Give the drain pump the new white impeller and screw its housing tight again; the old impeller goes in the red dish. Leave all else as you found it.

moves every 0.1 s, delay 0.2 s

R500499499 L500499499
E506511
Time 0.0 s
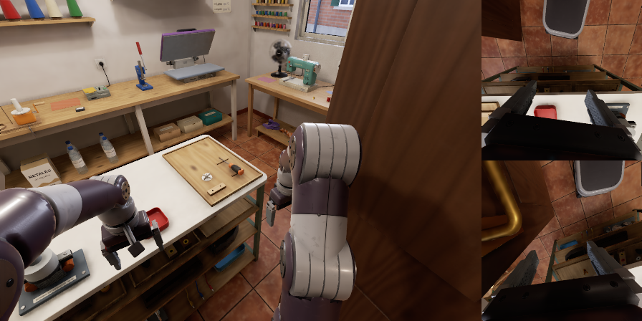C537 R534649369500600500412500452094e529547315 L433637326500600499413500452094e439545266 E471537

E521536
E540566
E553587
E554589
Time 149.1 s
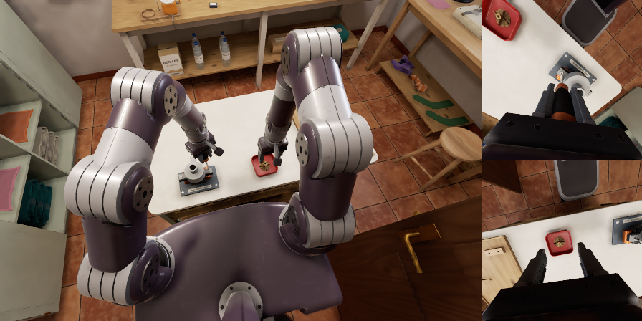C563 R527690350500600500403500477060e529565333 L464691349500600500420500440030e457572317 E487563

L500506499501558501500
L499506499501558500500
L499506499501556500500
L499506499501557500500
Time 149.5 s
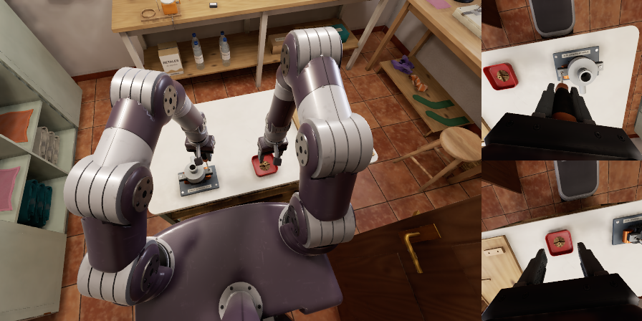C563 R527691350500600500403500477060e529565333 L463691349500600500402500520030e457572317 E487563

L500506499501558501500
L500506499501558501500
L499506499501557500500
L499506499500557500500
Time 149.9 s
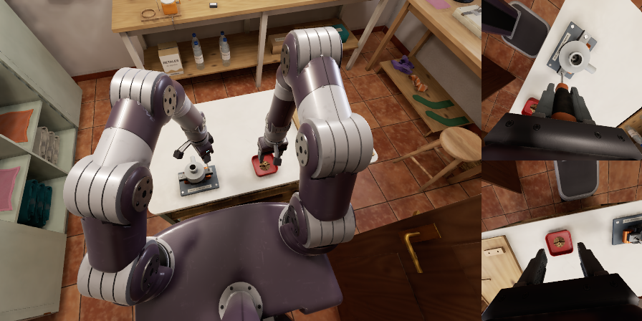C563 R527690350500600500403500477060e529565333 L463691349500600499451501587030e457572317 E487563

L499506499501556500500
L500506498501557500500
L500506499501557500500
L500506499501557500500
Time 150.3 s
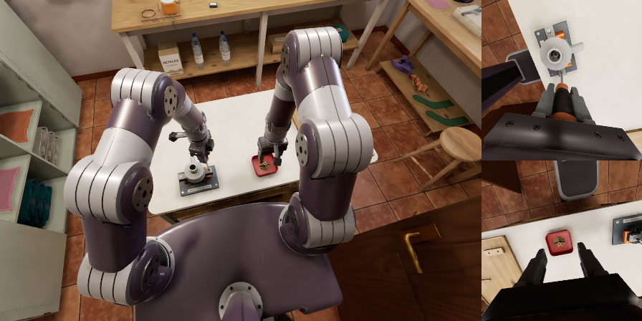C563 R527690350500600500403500477060e529565333 L463691349500600499533501595030e457573317 E487563

L499506499501558500500
L499505499501553500500
L499500499501533500500
L500495498501508500500
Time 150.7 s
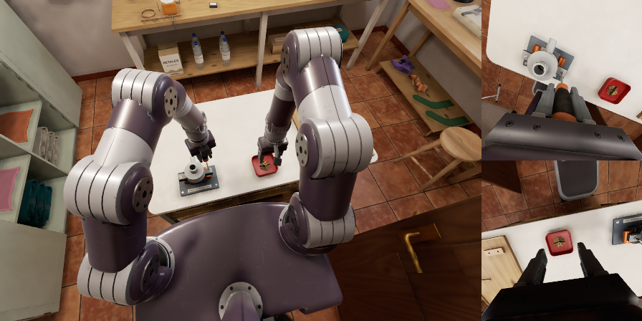C563 R527690350500600500403500477060e529565333 L463691350500600499592501538030e457573317 E487563

L500494498500478500500
L499495498500454500500
L499497498500443500500
L500499498500442500500
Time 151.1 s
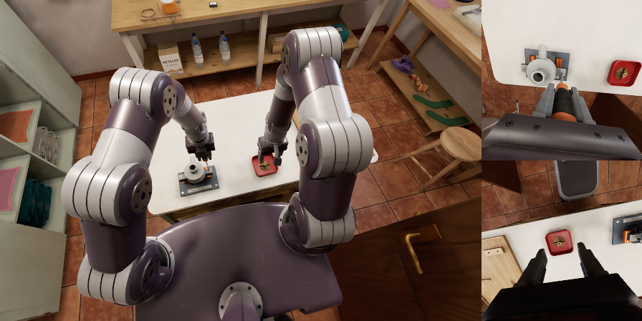C563 R527690350500600500403500477060e529565332 L464690349500600499597500524030e458571315 E487563

L500499499500441500500
L499499499500440500500
L499499499500440499500
L500500499500442499500
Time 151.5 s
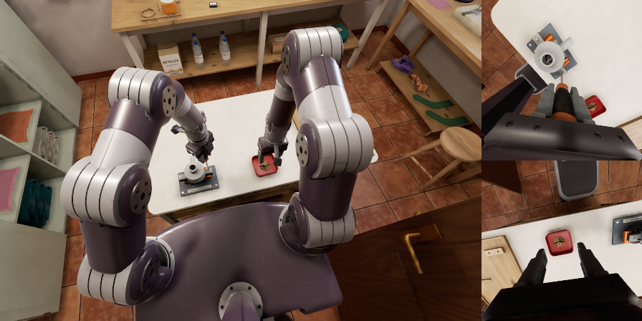C563 R527690350500600500403500477060e529565333 L463690349500600499545501589030e457571316 E487563

L500499498500441500500
L500499498500440500500
L500499498500440499500
L500500499500441499500
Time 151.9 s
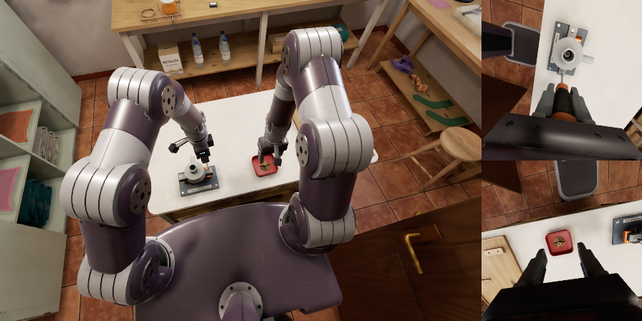C563 R527690350500600500403500477060e529565332 L463690349500600500459500591030e457571315 E487563

L500499499500441500500
L500499499500440500500
L500499499500440499500
L500499499500441499500
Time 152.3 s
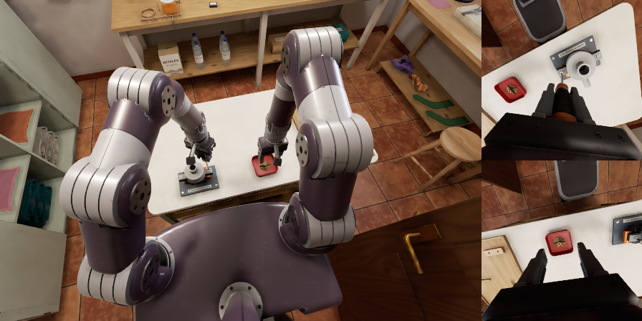C563 R527690350500600500403500477060e529565332 L464690349500600500403500526030e457571315 E487563

L500499499500441499500
L500499499500441499500
L500499499500441500500
L500499499500441500500
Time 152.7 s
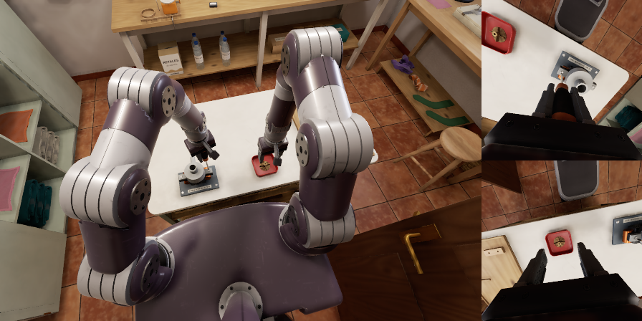C563 R527690350500600500403500477060e529565332 L464690349500600500419500441030e457571315 E487563

L499499499500440500500
L499499499501445499500
L499499498501465500500
L500499498500487500500
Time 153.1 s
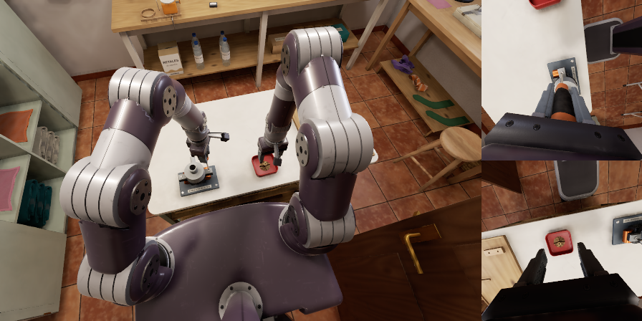C563 R527690350500600500403500477060e529565332 L464690349500600500506500400030e458571315 E487563

L500499499
hold
hold
hold
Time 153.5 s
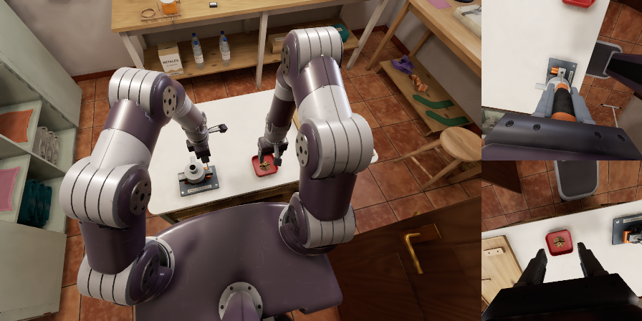C563 R527690350500600500403500477060e529565332 L464690349500600501526501404030e458571315 E487563

L499502498
L499505498500504500500
L500507498500524500500
L499506498500546500500
L499506498500558501500
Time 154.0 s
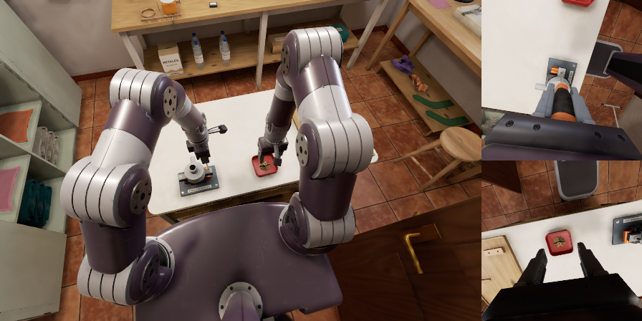C563 R527690350500600500403500477060e529565332 L464691349500600500524500403030e458572316 E487563

L499506498500560501500
L499506498500560501500
L499506498500561500500
L499506498500559500500
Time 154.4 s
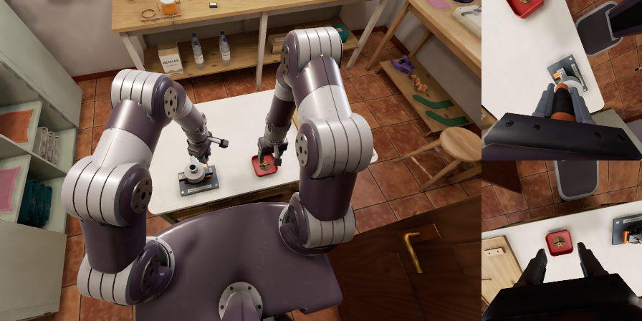C563 R527690350500600500403500477060e529565333 L464691349500600501450500413030e457573317 E487563

L499506498500560501500
L499506498500559501500
L499506499500560501500
L499506499500560501500
